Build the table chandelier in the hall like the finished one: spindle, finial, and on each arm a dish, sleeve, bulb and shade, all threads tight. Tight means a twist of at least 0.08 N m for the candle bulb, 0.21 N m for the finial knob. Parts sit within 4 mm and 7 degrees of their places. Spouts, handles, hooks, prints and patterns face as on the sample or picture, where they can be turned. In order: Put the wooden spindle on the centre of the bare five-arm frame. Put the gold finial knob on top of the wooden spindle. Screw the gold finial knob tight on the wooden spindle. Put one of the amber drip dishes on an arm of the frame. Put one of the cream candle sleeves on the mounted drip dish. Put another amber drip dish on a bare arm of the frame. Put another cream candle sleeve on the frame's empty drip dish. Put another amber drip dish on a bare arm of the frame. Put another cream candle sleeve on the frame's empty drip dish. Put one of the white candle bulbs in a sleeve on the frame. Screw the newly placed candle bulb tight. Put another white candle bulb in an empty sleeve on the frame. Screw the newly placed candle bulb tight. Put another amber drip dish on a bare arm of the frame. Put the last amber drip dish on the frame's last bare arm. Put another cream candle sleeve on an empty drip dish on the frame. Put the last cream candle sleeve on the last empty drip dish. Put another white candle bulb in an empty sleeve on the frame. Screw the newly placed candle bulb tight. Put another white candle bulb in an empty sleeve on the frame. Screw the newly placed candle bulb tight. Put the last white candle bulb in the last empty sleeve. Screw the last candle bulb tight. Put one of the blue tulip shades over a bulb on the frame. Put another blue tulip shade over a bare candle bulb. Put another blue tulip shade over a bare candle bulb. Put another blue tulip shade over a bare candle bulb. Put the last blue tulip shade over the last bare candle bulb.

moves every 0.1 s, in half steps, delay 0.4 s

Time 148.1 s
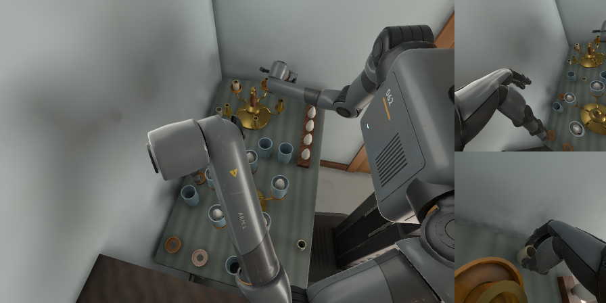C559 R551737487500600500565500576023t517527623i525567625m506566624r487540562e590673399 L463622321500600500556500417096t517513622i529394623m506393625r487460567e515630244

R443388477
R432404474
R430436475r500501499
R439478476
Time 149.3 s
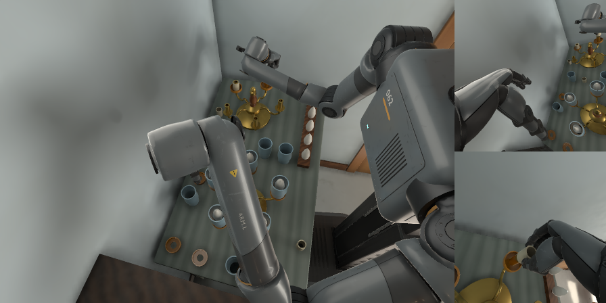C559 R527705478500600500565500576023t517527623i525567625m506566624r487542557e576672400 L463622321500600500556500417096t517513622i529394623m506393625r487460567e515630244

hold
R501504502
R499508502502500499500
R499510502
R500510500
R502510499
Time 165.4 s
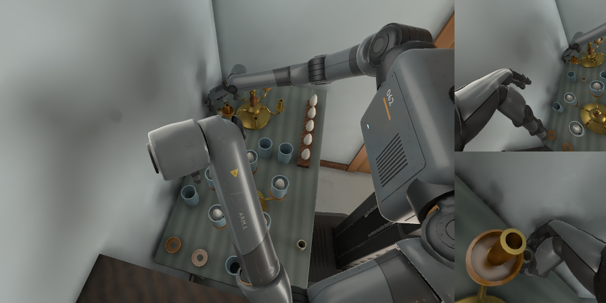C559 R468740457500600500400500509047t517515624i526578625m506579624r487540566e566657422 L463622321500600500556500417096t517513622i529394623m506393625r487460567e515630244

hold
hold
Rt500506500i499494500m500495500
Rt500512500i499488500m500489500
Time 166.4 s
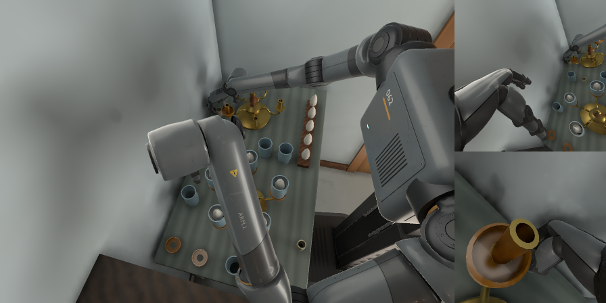C559 R467743457500600500400500509026t517525624i525567625m506568625r487540566e564657421 L463622321500600500556500417096t517513622i529394623m506393625r487460567e515630244

R500488500t501516495i499492497m500494497r500500497
R500464500t501516495i499490497m500492497r500500497
R502432499500498500500t502516496m500492498r500500497
R503400497500496500500i499490498r500500497
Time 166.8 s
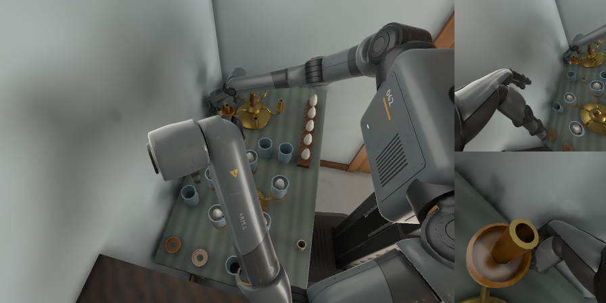C559 R467743457500600500400500509023t517527624i525566625m506567624r487540565e564657421 L463622321500600500556500417096t517513622i529394623m506393625r487460567e515630244

R508382491500488500500r500500497
R513380482498474501500
R521392471498460499500r500501498
R529410463499446498500
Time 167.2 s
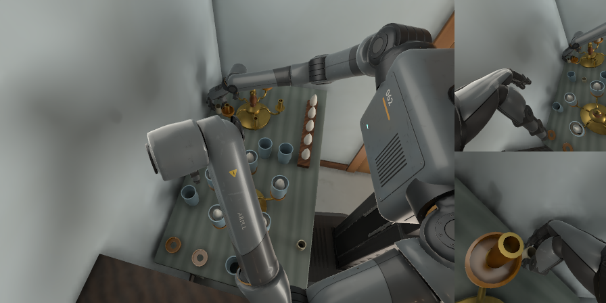C559 R467732456500600500400500508023t517527623i525565625m506567624r487540561e572656426 L463622321500600500556500417096t517513622i529394623m506393625r487460567e515630244

R533434457499436498500
R535458455498434499500r500501499
R532482459498442499500
R524506468498452499500
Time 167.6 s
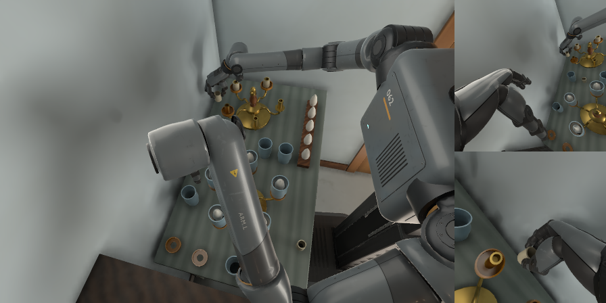C559 R471708452500600501401500485023t517527624i525565625m506566624r487541558e581648435 L463622321500600500556500417096t517513622i529394623m506393625r487460567e515630244

R515520479498468499500r500501499
R507522490498484499500
R503516495
R500510500
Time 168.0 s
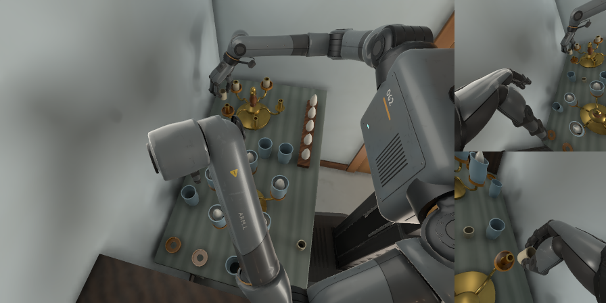C559 R478700443500600501417500444023t517527624i525565625m506566624r487542557e582644439 L463622321500600500556500417096t517513622i529394623m506393625r487460567e515630244

R500504500
hold
hold
R502506499498500501500
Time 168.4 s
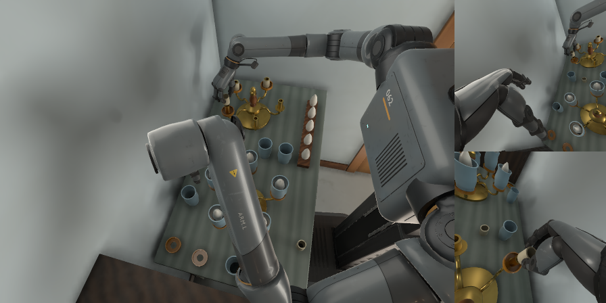C559 R480704441500600500424500435023t517527624i525565625m506566624r486543557e581645438 L463622321500600500556500417096t517513622i529394623m506393625r487460567e515630244

R504512501496500501500
R504512501
R502512499
R499512498
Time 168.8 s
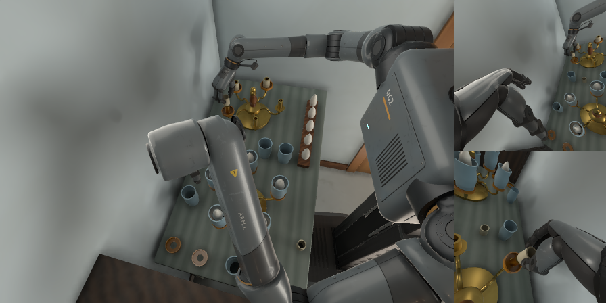C559 R480705441500600499424499435023t517527624i525565625m506566624r486543557e581645438 L463622321500600500556500417096t517513622i529394623m506393625r487460567e515630244

R499510498
R500510500
R501508502
R500504500
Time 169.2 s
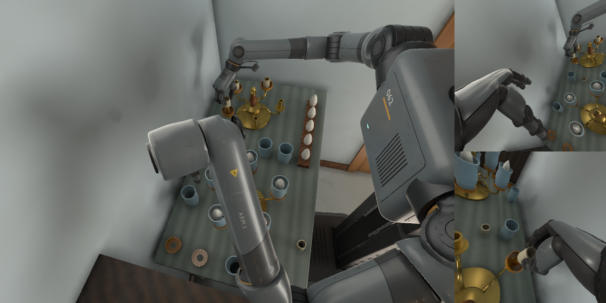C559 R480708441500600498424499435023t517527624i525565625m506566624r486543557e581646437 L463622321500600500556500417096t517513622i529394623m506393625r487460567e515630244

hold
hold
hold
R500516500
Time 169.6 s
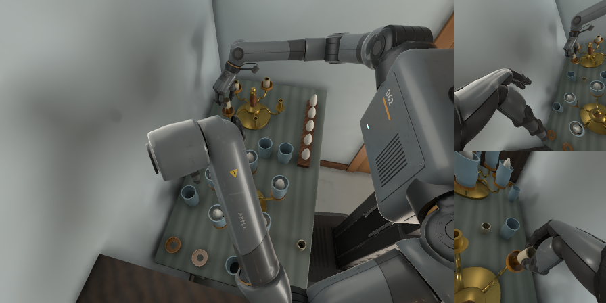C559 R480710441500600498424499435023t517527624i525565625m506566624r486543557e580647436 L463622321500600500556500417096t517513622i529394623m506393625r487460567e515630244

R500532500
R500534500
R500528500
R501518502
R500510500
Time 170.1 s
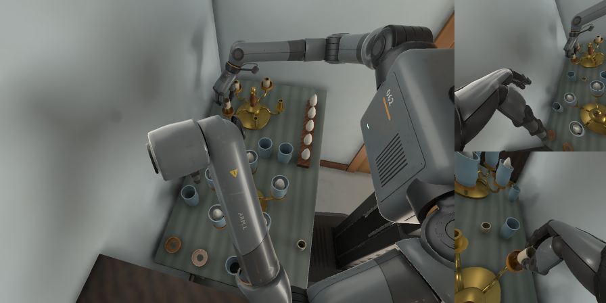C559 R480713441500600498424499435023t517527624i525565625m506566624r486543556e580648435 L463622321500600500556500417096t517513622i529394623m506393625r487460567e515630244

hold
hold
hold
R500498500t502508498i500495499m500496499
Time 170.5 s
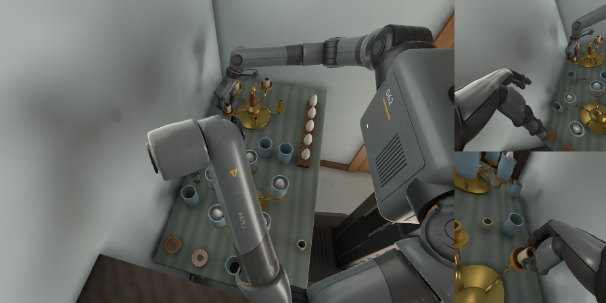C559 R480718441500600498424499435023t517527624i525565625m506566624r486543556e578649434 L463622321500600500556500417096t517513622i529394623m506393625r487460567e515630244

R502494499t500499500i500499500m500499500
R502488499i500501500m500501500
R502480499500498500500t499499500i500502500m500502500
R506460500500496500500t500499500i500502500m500503500
R515440500500492500500t500498500i500503500m500503500
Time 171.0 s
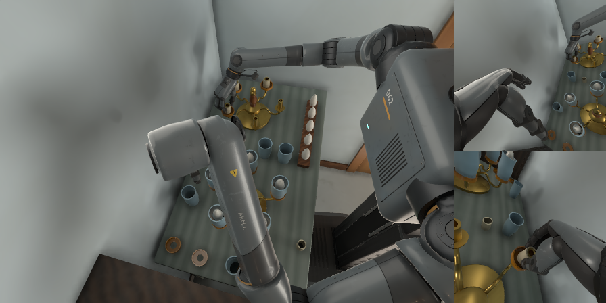C559 R480717441500600498424499435023t517526624i525565625m506566625r486543556e579649434 L463622321500600500556500417096t517513622i529394623m506393625r487460567e515630244

R544426500500478500500t500493500i501509500m500508500r500499504
R572420498500462500500t500489500i501513500m500512500r500499505
R595428497500448500500i501510499m500509500r500499505
R610442497499440498500r500499505
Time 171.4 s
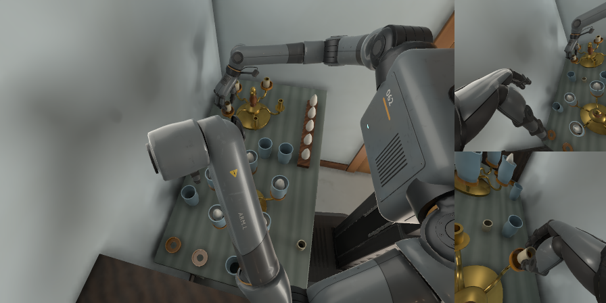C559 R482709441500600498426499432029t517524624i525568625m506570625r486543556e582646437 L463622321500600500556500417096t517513622i529394623m506393625r487460567e515630244

R618472497499436498500r500499505
R620502496499434498500
R620526498499434498500
R622542498499434498500
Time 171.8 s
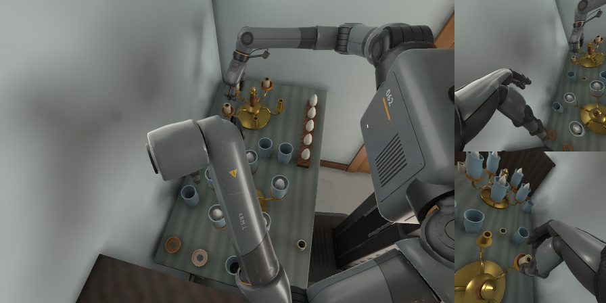C559 R501693441499600499455499411051t517513624i527580625m506581625r487541563e594638443 L463622321500600500556500417096t517513622i529394623m506393625r487460567e515630244

R622548498499434498500e548478499
R622548498499434498500
R622548498499434498500
R622548498499434498500
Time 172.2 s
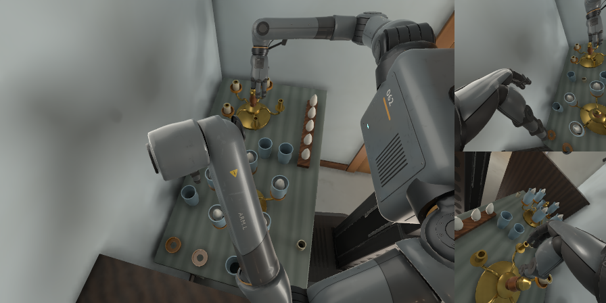C559 R524696440499600500497500400052t517513624i527581624m506581625r487541566e606634443 L463622321500600500556500417096t517513622i529394623m506393625r487460567e515630244

R620548498501434498500
R614548498501438498500
R591544498499450498500
R564540498500466500500
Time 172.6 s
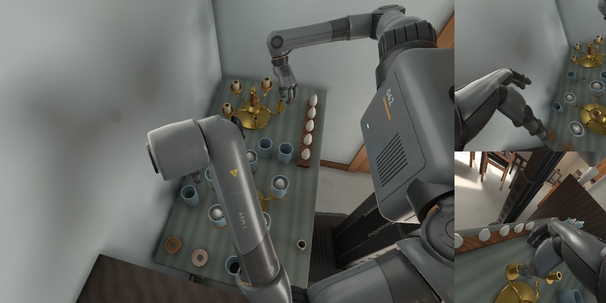C559 R554708440499600500550500413052t517513624i527581624m506581625r487541566e618628442 L463622321500600500556500417096t517513622i529394623m506393625r487460567e515630244

R535532498500482500500
R516522499499492498500
R506512500500496500500
R502508499
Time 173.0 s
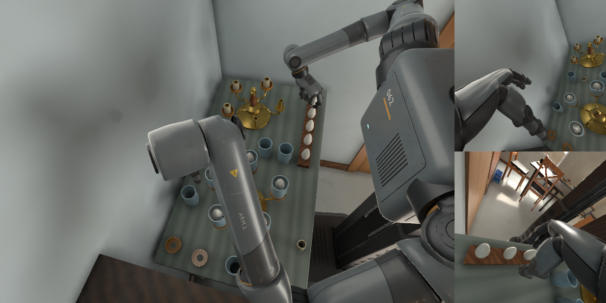C559 R574717440499600500578501438052t517513624i527581624m506581625r487541566e625623440 L463622321500600500556500417096t517513622i529394623m506393625r487460567e515630244

hold
R500500500
hold
hold
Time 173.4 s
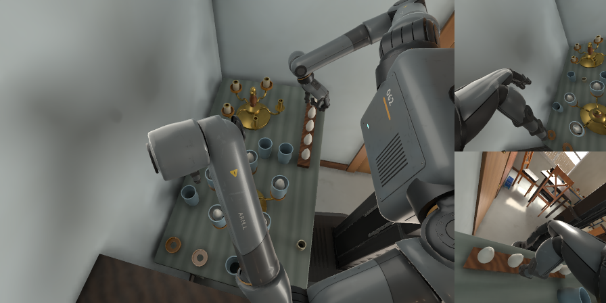C559 R576721440500600500581500442052t517513624i527581624m506581625r487541566e626624440 L463622321500600500556500417096t517513622i529394623m506393625r487460567e515630244

R501520502
R501540504
R501552504
R501556502
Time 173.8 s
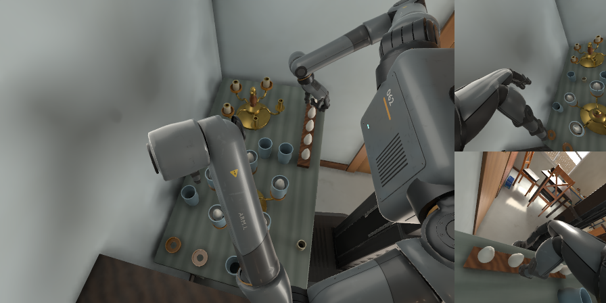C559 R576721440499600500581500441052t517513624i527581624m506581625r487541566e625624440 L463622321500600500556500417096t517513622i529394623m506393625r487460567e515630244

R500548500
R500534500
R500520500
R500510500
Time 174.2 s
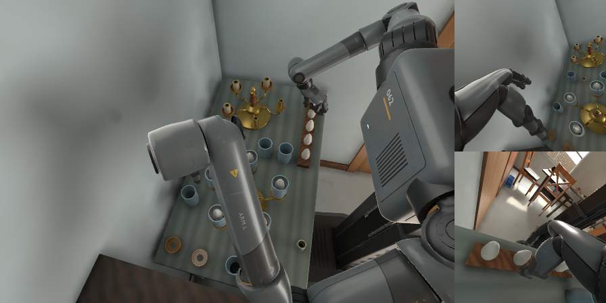C559 R576732440500600500581500441052t517513624i527581624m506581625r487541566e622631439 L463622321500600500556500417096t517513622i529394623m506393625r487460567e515630244

R502504499
R502502499
hold
hold
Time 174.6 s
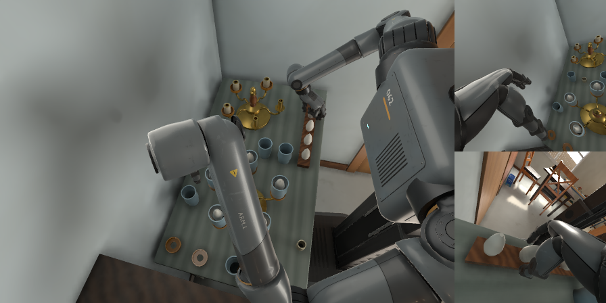C559 R576737440500600500581500441052t517513624i527581624m506581625r487541566e620634438 L463622321500600500556500417096t517513622i529394623m506393625r487460567e515630244

Rt500503500i500497500m500497500
Rt500509500i499492500m500491500
Rt500512500i499488500m500488500
Rt500511500i499488500m500487500
Rt500510500i499490500m500494500
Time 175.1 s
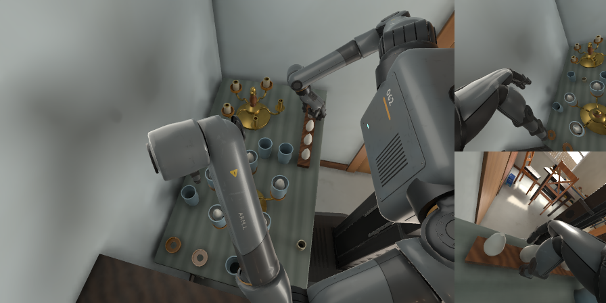C559 R576737440499600500581500441051t517513624i527580624m506580625r487541566e621634438 L463622321500600500556500417096t517513622i529394623m506393625r487460567e515630244

Rt500498500i500501500m500497500
Rt501505498i500498499m500498498
Rt502511497i500496499m500495498r500500497
R500496500t502516496i499493498m500494497
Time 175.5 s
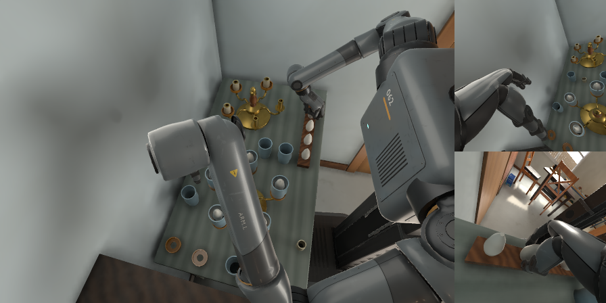C559 R576737440500600500581500441029t516523624i525568625m506567625r487541566e621634438 L463622321500600500556500417096t517513622i529394623m506393625r487460567e515630244

R498474501t501514497m500494498r500500497
R494450502499504498500t501514497i499492498m500493498r500500497
R476428509500514500500
R455414517500526500500r500500497
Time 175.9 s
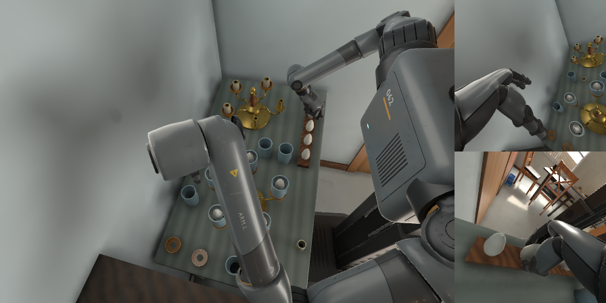C559 R576737440499600500581500441027t517524623i526569625m506567624r487541564e621634438 L463622321500600500556500417096t517513622i529394623m506393625r487460567e515630244

R436412525500538500500
R422414533500546500500r500501497
R415414537500550500500
R413418536498552501500
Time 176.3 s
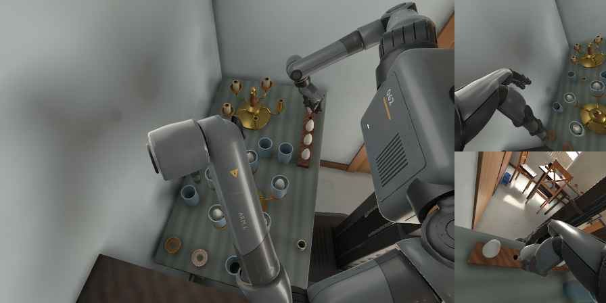C559 R571722442500600500574500433027t517524623i525568624m506567624r487541561e622627440 L463622321500600500556500417096t517513622i529394623m506393625r487460567e515630244

R407430539498556501500r500501498
R402444541500560500500
R396454543500562500500
R393462546500564500500
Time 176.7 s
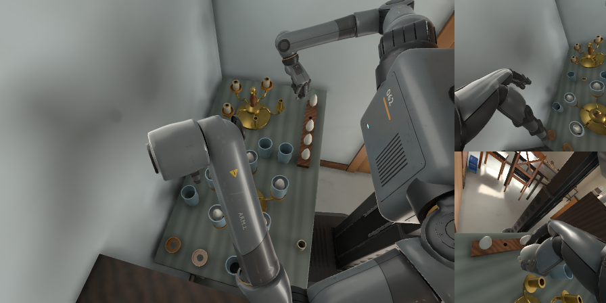C559 R553703450500600500545500411027t517524623i525568624m506567624r487542558e616626443 L463622321500600500556500417096t517513622i529394623m506393625r487460567e515630244

R393466546501566502500
R394472545501564502500
R394488545502564501500
R394508545502564501500e435510498
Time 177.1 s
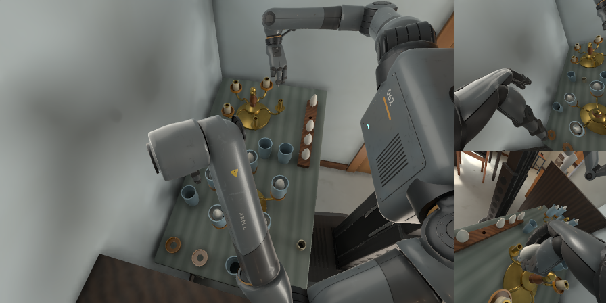C559 R531693459501600500499500400027t517524623i525568624m506567624r486542556e603629445 L463622321500600500556500417096t517513622i529394623m506393625r487460567e515630244

R398520544502562501500e434512494
R404528542502558501500e436514487
R430538531502544501500
R458542519502528501500
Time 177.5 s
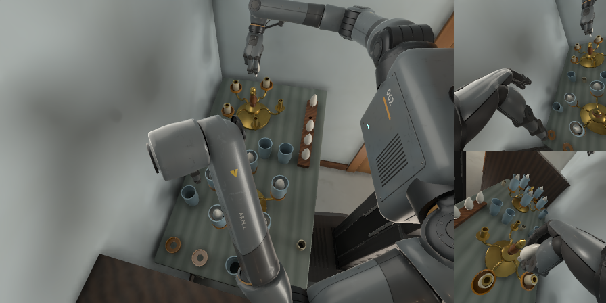C559 R504690470501600499447500415027t517524623i525568624m506567624r486542556e588632446 L463622321500600500556500417096t517513622i529394623m506393625r487460567e515630244

R479536508
R495526504502504501500
R500516500502502501500
R500508500
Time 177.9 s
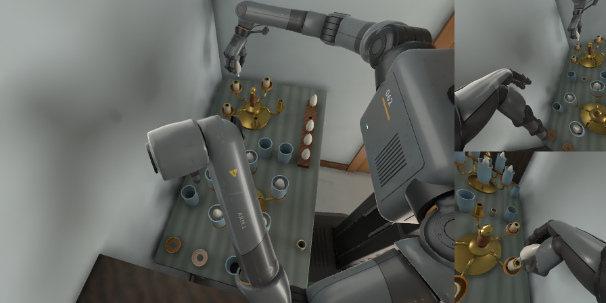C559 R490698476501600499425500434027t517524623i525568624m506567624r486542556e575635443 L463622321500600500556500417096t517513622i529394623m506393625r487460567e515630244

R500504500
hold
hold
hold
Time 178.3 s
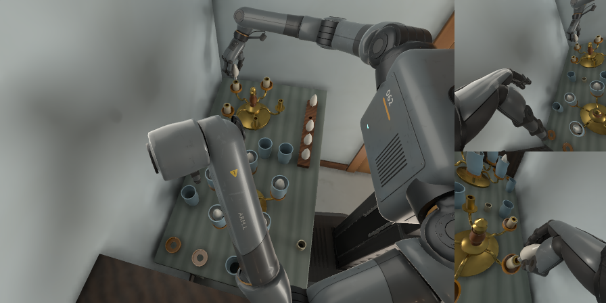C559 R490701476500600500424500435027t517524623i525568624m506567624r486542556e574636442 L463622321500600500556500417096t517513622i529394623m506393625r487460567e515630244

R501506502498500501500
R501512502496500499500
R500522500
R500528500
R500520500
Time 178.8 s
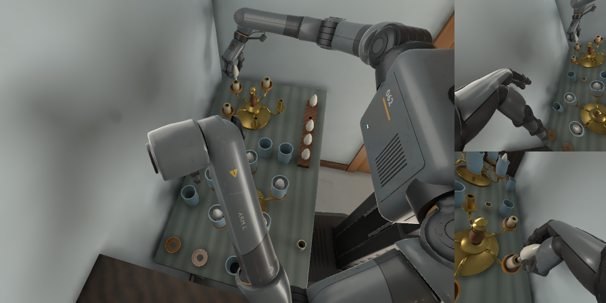C559 R490702477500600499424499434027t517524623i525568624m506567624r486542556e573636441 L463622321500600500556500417096t517513622i529394623m506393625r487460567e515630244

R500510500
hold
hold
hold
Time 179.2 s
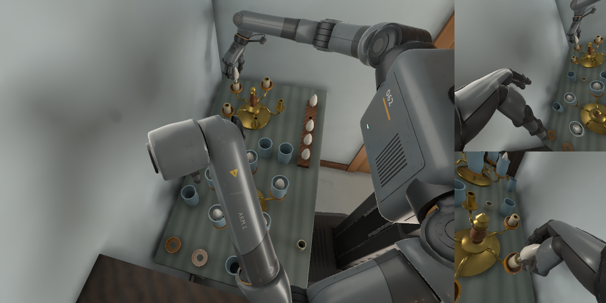C559 R490706477500600498424499434027t517524623i525568624m506567624r486542556e570637440 L463622321500600500556500417096t517513622i529394623m506393625r487460567e515630244

hold
R502504501500526500500
R502504501500556500500
R502504501502578499500
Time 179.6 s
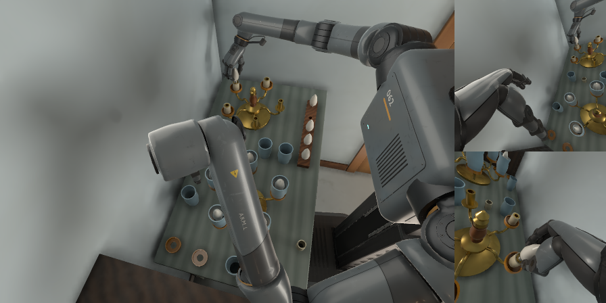C559 R490707477500600498424499434027t517524623i525568624m506566624r486542556e569637440 L463622321500600500556500417096t517513622i529394623m506393625r487460567e515630244

R502506499500590500500e593528492
R501506498501594502500e573554466
R500506500501594502500e549564453
R500504500501596502500
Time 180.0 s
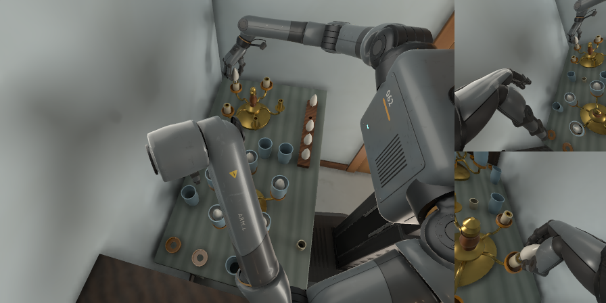C559 R490707477500600498406500466027t517524623i525568624m506566624r486542556e583640441 L463622320500600500556500417096t517513622i529394623m506393625r487460567e515630244

R499504498501602502500
R499504498502606501500
R500504500502608501500
R498504501502608501500
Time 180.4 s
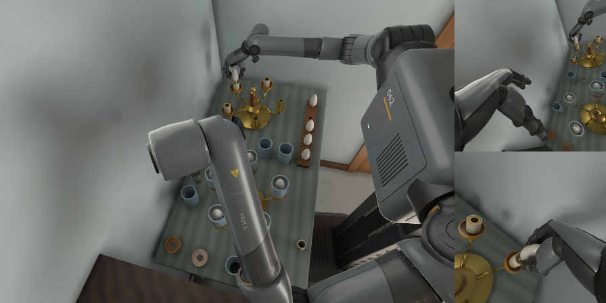C559 R490707477499600499410499544026t516524623i525568624m506566624r486542556e594652433 L463622320500600500556500417096t517513622i529394623m506393625r487460567e515630244

R498504501502608499500
R498504501502598499500
R498504501502580499500
R498502501500554500500
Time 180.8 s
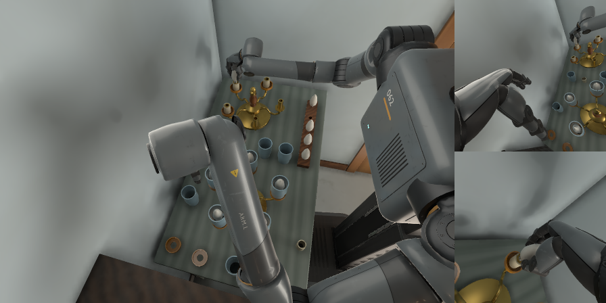C559 R490707477498600500460499592026t516524623i525568624m506566624r486542556e584664419 L463622320500600500556500417096t517513622i529394623m506393625r487460567e515630244

R500502500500526500500
hold
hold
R501502502498496499500t501511498i500494499m500495499
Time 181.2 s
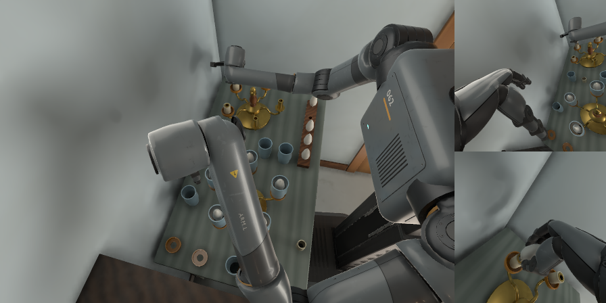C559 R490707477499600502520499598026t516524623i525568624m506567625r486542556e568664413 L463622320500600500556500417096t517513622i529394623m506393625r487460567e515630244

R502500501497494497500t500504500i500498500m500498500
R502500501498490499500t500499500i500501500m500501500
R501502502500484500500t500499500i500501500
R501500502500468500500t500498500i500502500m500502500
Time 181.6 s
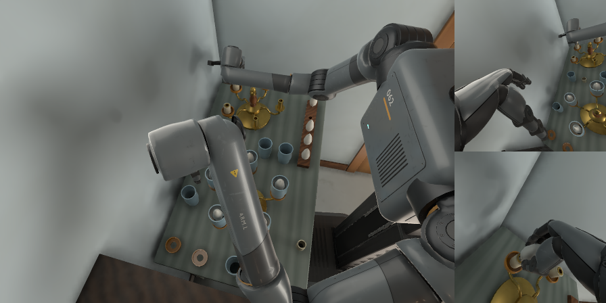C559 R490707477499600501519499598027t516524623i525568625m506567625r486542556e567664412 L463622320500600500556500417096t517513622i529394623m506393625r487460567e515630244

R500498500500448500500t500498500i500503500m500503500
R502500501500426500500t500495500i501506500m500507500r500499502e573500531
R502500501500410500500m500507500r500499505
R501498502498402501500t501497500i500504500r500499505
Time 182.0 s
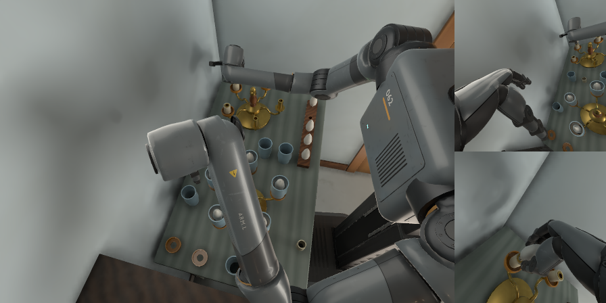C559 R490707477500600500506500600031t516522624i526570625m506568625r486542556e571664414 L463622321500600500556500417096t517513622i529394623m506393625r487460567e515630244

R501498502498400501500r500499506
R500498500500400500500m500501500r500499505
R498498501500400500500r500499504
R498498501498404501500
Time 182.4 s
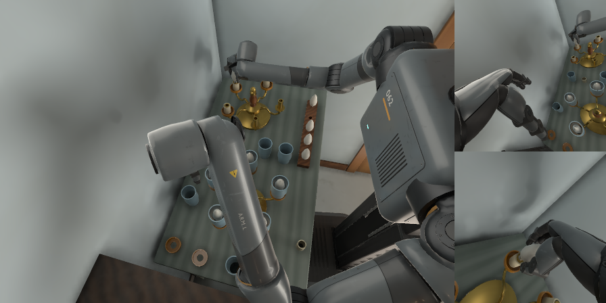C559 R490707477501600500445500583042t516517624i526576625m506575625r487541560e587663421 L463622321500600500556500417096t517513622i529394623m506393625r487460567e515630244

R499498502498406501500r500500501
R499498502498406501500r500500501
R499496502498406499500
R496494499498418501500
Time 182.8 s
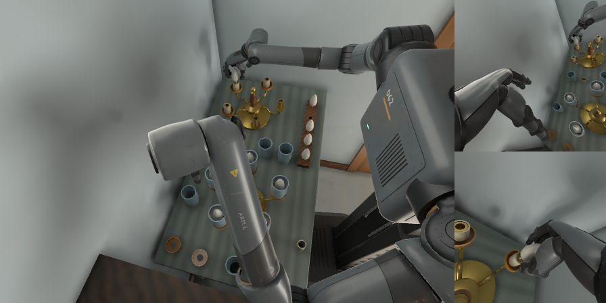C559 R490707477501600501401501515043t517517624i526576625m506576625r487540566e593651434 L463622321500600500556500417096t517513622i529394623m506393625r487460567e515630244

R495494497496434501500
R499496498498460501500
R500496500500484500500
R502498499
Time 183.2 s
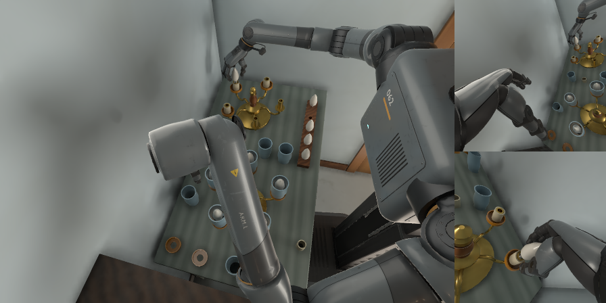C559 R490707477500600501410501457043t517517624i526576625m506576625r487540567e581642440 L463622321500600500556500417096t517513622i529394623m506393625r487460567e515630244

hold
Rt500502500i500498500m500498500
R500500500500504500500t500508500i499493500m500492500
R500500500500506500500t500512500i499488500m500487500
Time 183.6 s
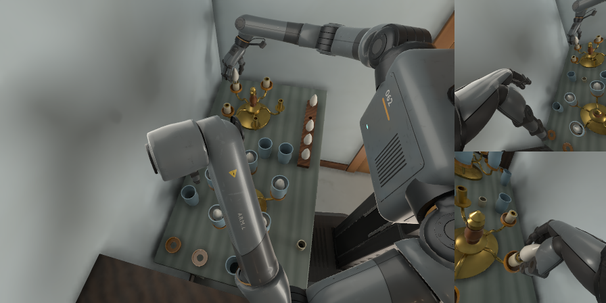C559 R490707477500600500419500441043t517517624i526576625m506576625r487540567e574640439 L463622321500600500556500417096t517513622i529394623m506393625r487460567e515630244

R500500500500508500500t500503500i500497500m500498500
R500500500500510500500t500504499i500499500m500499499r500500499
R500500500500526500500t501510498i500497499m500498498r500500497
R500500500500546500500t501514496i500494498m500495497
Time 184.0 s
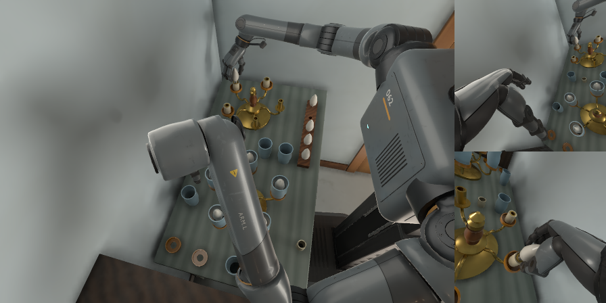C559 R490707477500600500418500443029t517523624i526570625m506569625r487540567e575640440 L463622321500600500556500417096t517513622i529394623m506393625r487460567e515630244

R502500499500566500500m500496498r500500497
R502500501500582500500t502514497i499491498m500494499r500500497e569524488
R500500500501590502500r500500497
R499498498501590502500r500500497
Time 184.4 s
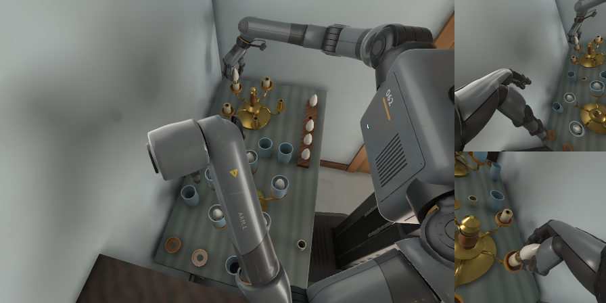C559 R490707477501600500408501461027t516525623i526569625m506567624r487540564e582642440 L463622321500600500556500417096t517513622i529394623m506393625r487460567e515630244

R499500498501592502500r500500497e514554454
R498500499501598502500
R499500498501600502500r500501498
R500500500502600499500
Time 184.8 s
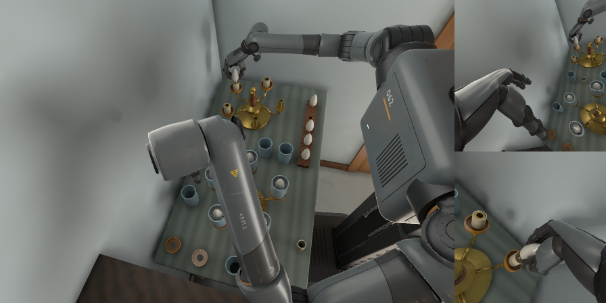C559 R490707477501600500403501524026t517526623i526569625m506566624r487540560e594648436 L463622321500600500556500417096t517513622i529394623m506393625r487460567e515630244

R498500501502602499500
R498500501502602499500i499492498r500501499
R498500501500594500500
R498500501499578498500e424494481
